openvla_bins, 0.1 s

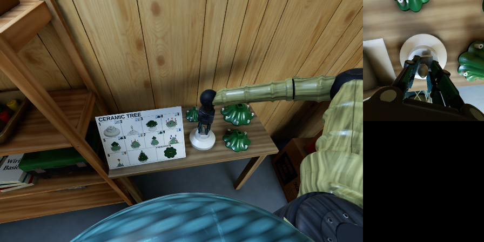R 129 46 942, 0 66 76, 97 19 -16, 28. Base. Head -19 49. Camera 848, 0 -65 -76

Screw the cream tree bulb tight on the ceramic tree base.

128 129 128 128 110 107 65 128 128 128 128 128
